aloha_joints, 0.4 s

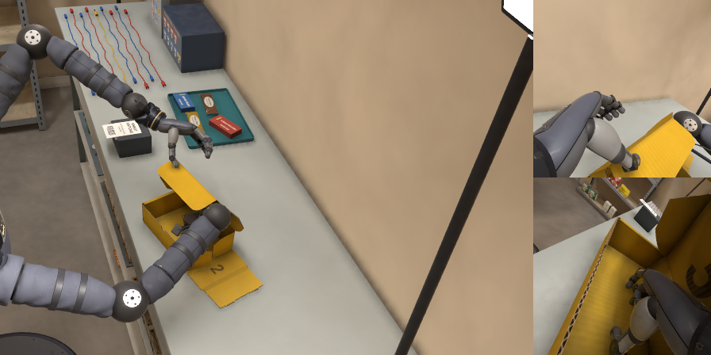R joints 67 19 -56 62 93 -82 -62, 606 -54 4, 1 4 -100, -9 99 4, 51, tips 13 2 109, 14 92 114, 6 44 74, -10 40 66, -21 39 60. L joints 135 29 -144 98 111 7 69, 632 41 233, 13 -76 -63, -97 4 -25, 75, tips 15 4 122, 21 -85 125, 4 -85 125, -12 -86 122, -28 -88 109. Torso joints 613. Base. Camera 215 -1194 1260, 36 68 -64, 92 -39 10
[2.353, 0.508, -2.518, 1.719, 1.934, 0.121, 1.204, 0.78, 0.015, 0.004, 0.122, 0.021, -0.085, 0.125, 0.004, -0.085, 0.125, -0.012, -0.086, 0.122, -0.028, -0.088, 0.109, 1.178, 0.329, -0.974, 1.077, 1.615, -1.425, -1.074, 0.53, 0.013, 0.002, 0.109, 0.014, 0.092, 0.114, 0.006, 0.044, 0.074, -0.010, 0.040, 0.066, -0.021, 0.039, 0.060, 0.613, 0.000, 0.000, 0.000]

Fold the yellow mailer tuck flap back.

[2.345, 0.516, -2.517, 1.721, 1.919, 0.109, 1.201, 0.72, 0.004, -0.002, 0.121, 0.021, -0.085, 0.125, 0.004, -0.085, 0.125, -0.012, -0.086, 0.122, -0.028, -0.088, 0.109, 1.172, 0.312, -1.002, 1.043, 1.587, -1.428, -1.087, 0.37, 0.016, 0.003, 0.110, 0.017, 0.075, 0.115, 0.006, 0.044, 0.074, -0.010, 0.041, 0.066, -0.021, 0.039, 0.060, 0.611, 0.000, 0.000, 0.000]
